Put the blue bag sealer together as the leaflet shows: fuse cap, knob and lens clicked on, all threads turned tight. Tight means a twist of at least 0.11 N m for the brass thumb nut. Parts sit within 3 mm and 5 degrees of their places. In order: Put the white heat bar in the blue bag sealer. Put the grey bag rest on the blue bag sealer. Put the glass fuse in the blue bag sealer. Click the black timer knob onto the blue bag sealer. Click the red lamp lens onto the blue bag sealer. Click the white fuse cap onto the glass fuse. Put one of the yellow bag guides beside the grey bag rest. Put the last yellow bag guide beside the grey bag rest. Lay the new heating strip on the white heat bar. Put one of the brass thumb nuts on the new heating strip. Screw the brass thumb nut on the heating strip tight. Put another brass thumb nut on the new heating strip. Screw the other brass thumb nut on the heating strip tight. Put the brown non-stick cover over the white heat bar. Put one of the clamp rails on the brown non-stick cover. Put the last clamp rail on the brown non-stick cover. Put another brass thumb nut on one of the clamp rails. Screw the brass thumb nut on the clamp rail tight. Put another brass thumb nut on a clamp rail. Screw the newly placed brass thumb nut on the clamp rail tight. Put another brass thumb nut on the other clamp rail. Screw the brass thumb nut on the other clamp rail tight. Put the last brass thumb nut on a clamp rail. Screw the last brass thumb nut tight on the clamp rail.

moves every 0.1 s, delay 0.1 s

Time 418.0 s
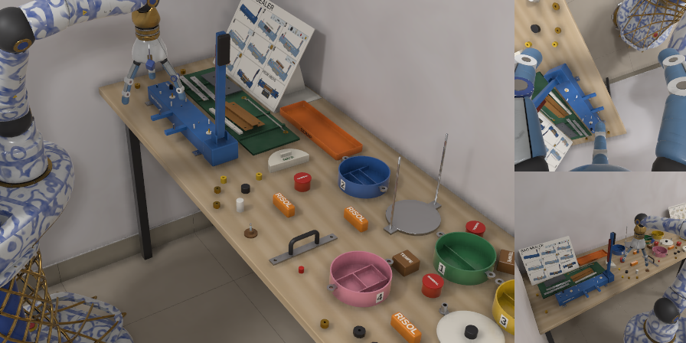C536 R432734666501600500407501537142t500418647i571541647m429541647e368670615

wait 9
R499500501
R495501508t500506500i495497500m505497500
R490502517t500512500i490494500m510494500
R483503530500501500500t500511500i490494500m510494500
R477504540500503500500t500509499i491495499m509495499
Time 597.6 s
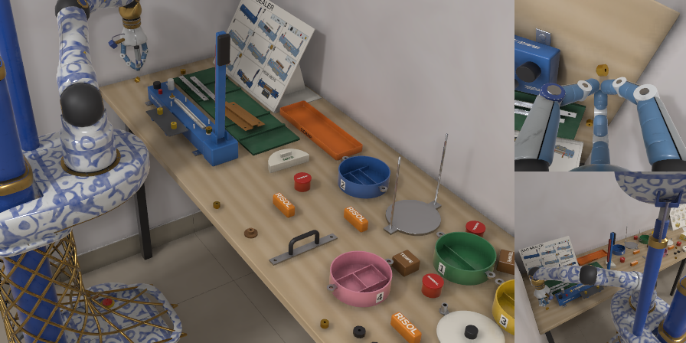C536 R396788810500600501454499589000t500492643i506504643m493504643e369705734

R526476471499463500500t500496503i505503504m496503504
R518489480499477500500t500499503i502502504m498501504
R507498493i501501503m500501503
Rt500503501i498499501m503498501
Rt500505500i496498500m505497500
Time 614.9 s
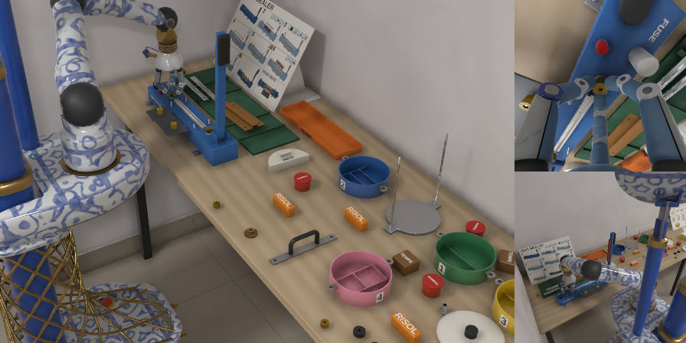C536 R427798776500600500595500530014t500485647i513508646m487508647e366705733

R500500500500557500500
R500499500500557500500e492514504
R500499500501557500500
R500500500501557500500e494513504
R500500500500557500500
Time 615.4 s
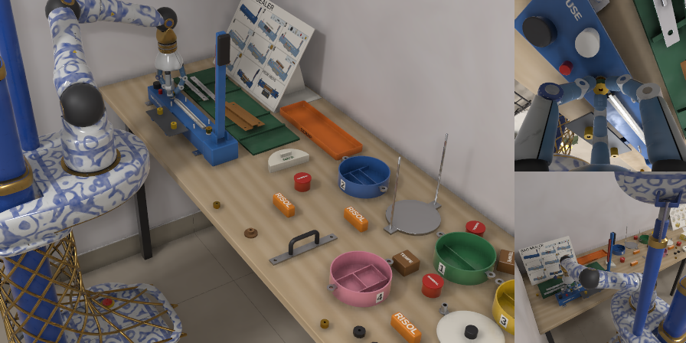C536 R427798777500600500570500429014t500485647i513508646m487508646e361713735

R500499500500556500500e494513503
R500499500501556500500
R500500500501552500500e496510502
R500499499500531500500
hold
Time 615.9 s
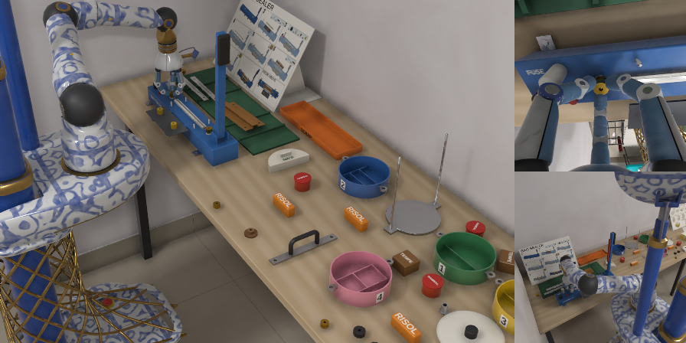C536 R427798777500600500477500403014t500485647i513508646m487508646e359718736

hold
hold
hold
Rt500506497i493495496m507496496
R500499500500498500500t500502499i498499499m502499499
R500499500500488500500t500499500i501500500m499500500
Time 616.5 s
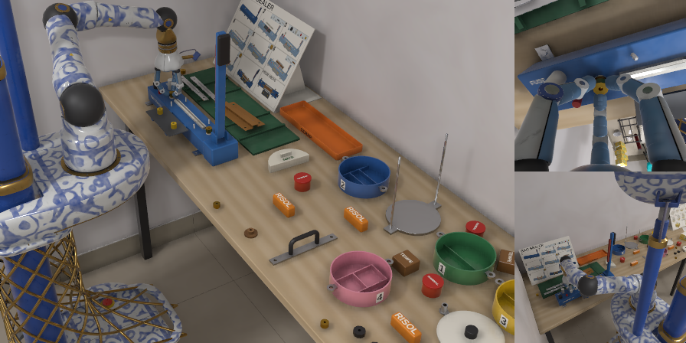C536 R427798776501600500476500403015t500485647i514508646m487508646e359718736

R500499500500476500500t500499500i501501500m499501500e502496500
R500500499499462500500t500498500i502500500m499501500
R500500500499449500500t500497500i502501500m499502500e504491498
R500499500500444500500t500497500i503501500m498501500
R500500500500443500500i502501500e505488497
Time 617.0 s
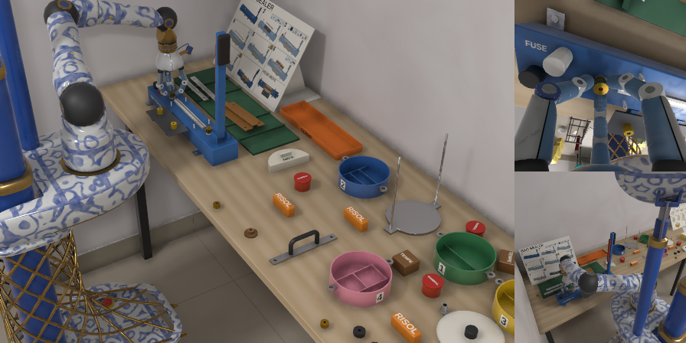C536 R427798777500600500552500414021t500481647i517510647m485509647e361713735

R500499500499443500500i501500500m498501500
R501499500499443500500e507488497
R500500499499444500500
R500500500499444500500e507488496
R500499500500443500500
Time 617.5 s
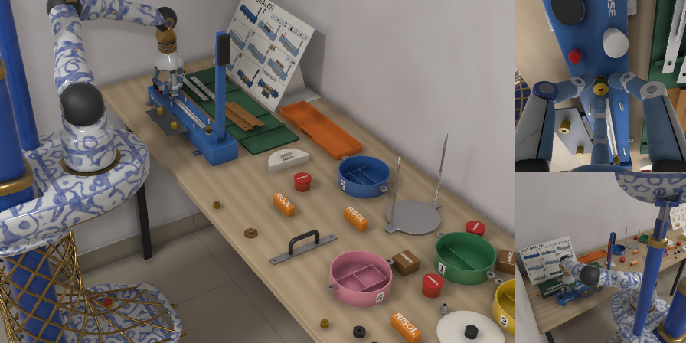C536 R427798777501600499600499507024t500480647i518510647m483510647e365707733

R500499500500443500500e509486495
R500499500499443500500
R500500500499443500500
R501500500499443500500e512487495
R501499500499444500500
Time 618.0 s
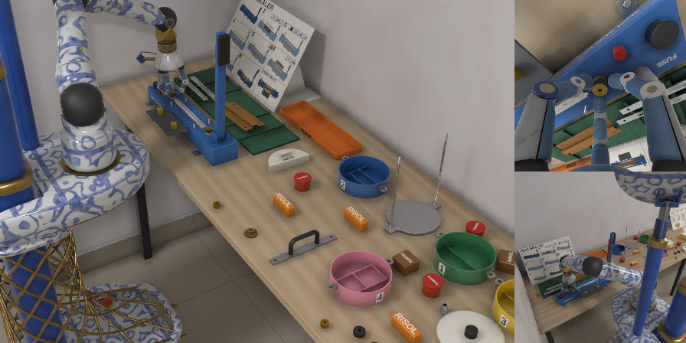C536 R427798777501600500538500592024t500480647i518510647m483510647e371698730

R499500500499444500500e512488494
R500500500500443500500
R500499500500443500500e514489494
R500499500499443500500
R500500500499443500500e515491495
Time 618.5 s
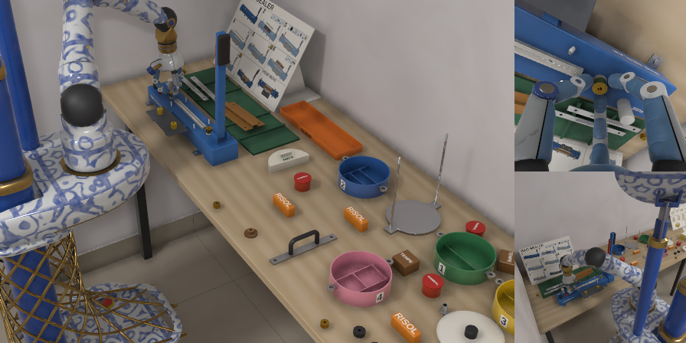C536 R427798777501600500435500576024t500480647i518510647m483510647e379692727

R501499500500447500500
R500500499500468500500
R500500500500490500500
hold
R500499500
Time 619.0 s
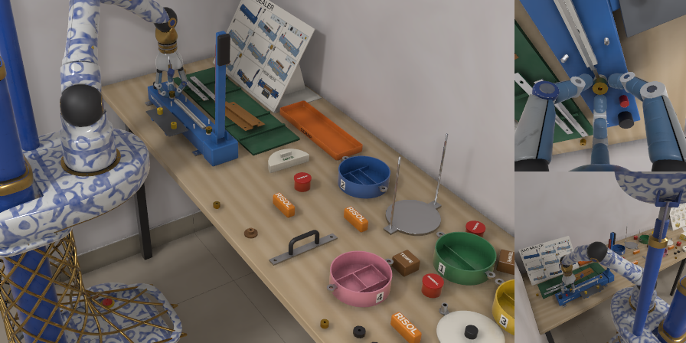C536 R427798777501600501406500535024t500480647i518510647m483510647e383689725

hold
hold
Rt500506500i495498500m504497500
R500500499500502500500
R500500499500512500500t500506500i495497500m505497500
R499500500500524500500t500500499i499499500m505497500
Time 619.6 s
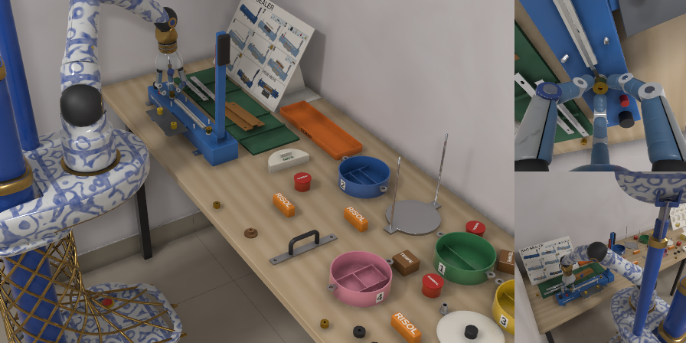C536 R427798777501600501408500539017t500484648i515509647m486508647e383689725

R499500500500539500500t500504499i497498499m502499499e487509506
R500500500500551501500t500508496i493497496m506496496
R500500500501555501500t500511495i489495494m509493494e485511507
R500500500501557500500t500512495i488494494m511492494
R499500500500557500500t500511495i489494494m510491494
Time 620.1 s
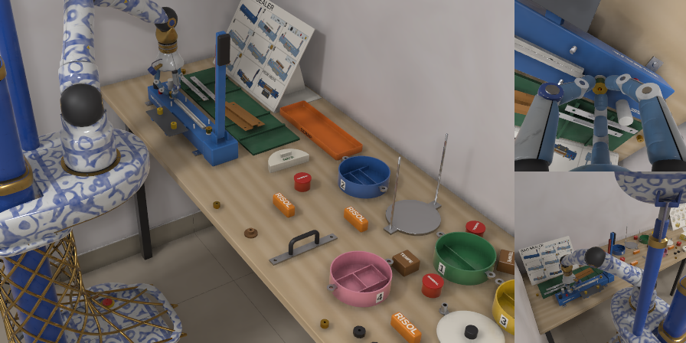C536 R427798777500600501470499595014t500485647i513508646m488509647e375695729

R500500500501556501500e486513506
R500500500501556501500i491493495
R500500500500557500500
R500500500501557500500e487513505
R499500499501557500500
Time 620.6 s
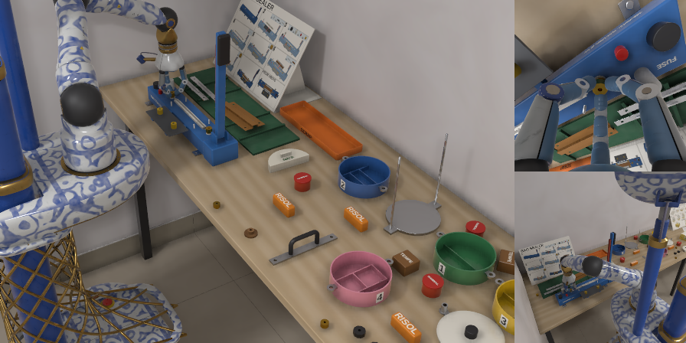C536 R427798777500600500571499570014t500485647i512508646m487508647e368702732

R499500500501556501500e489513504
R500500500501556501500m509490493
R500500500501557500500e490514504
R500500500500557500500
R499499500500557501500e491513503
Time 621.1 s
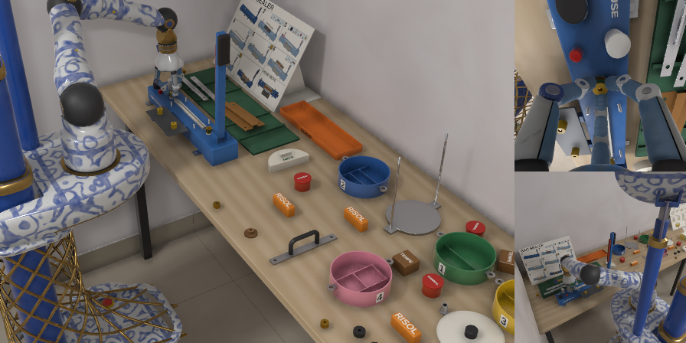C536 R427798777501600501595500469014t500486647i513508647m487508646e363709734

R499500500501557501500
R499500500501557500500e493512503
R499499500501557500500
R499500500501557501500i490493494m509489494e495513503
R500500500501553501500
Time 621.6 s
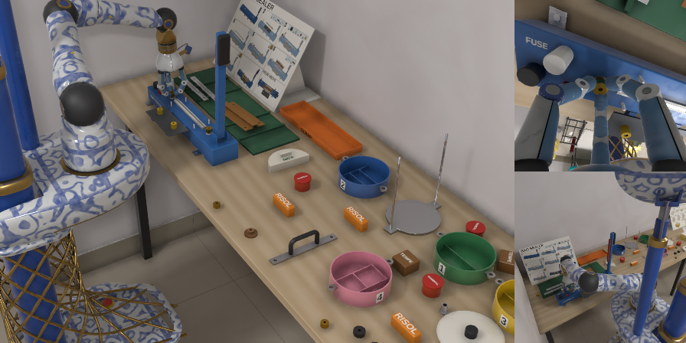C536 R427798776501600501515501401014t500486647i513508647m488508646e359716735

R500499500500532500500
R499499500500511500500
hold
hold
R500500500500500500500
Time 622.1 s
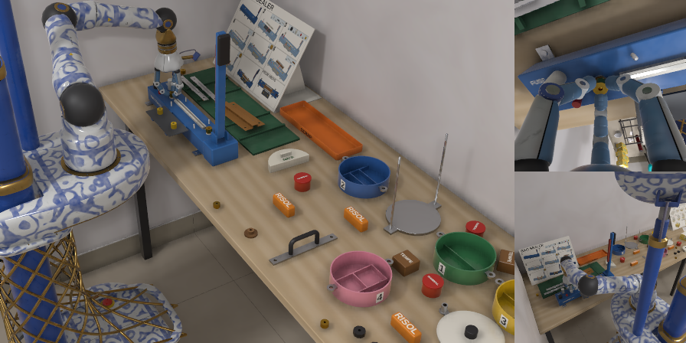C536 R427799776501600501474501403014t500485647i513508647m488508646e358717736

hold
Ri489494494m508488494
hold
Rt500509496i491495495m508492495
R499499500500498500500t500504498i496498498m503496498
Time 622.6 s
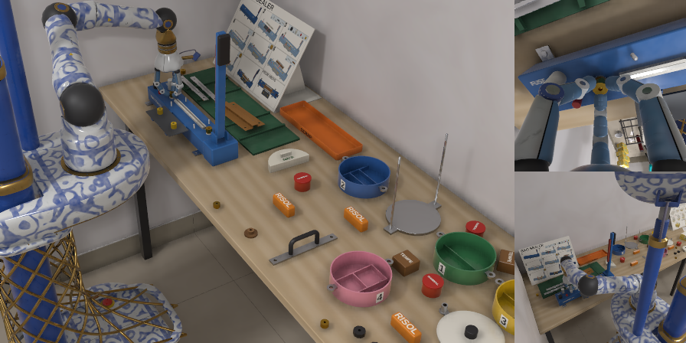C536 R427799776501600501474501404014t500485647i513509646m488508646e358718736

R499499500500497500500t500499500i501500500m500501500
R500499500500489500500t500499500i501500500m499501500
R500499500499478500500t500498500i501500500m498501500
R500500500499464500500t500498500i501500500m498501500e504494499
R500500500499451500500t500497500i503501500m497501500
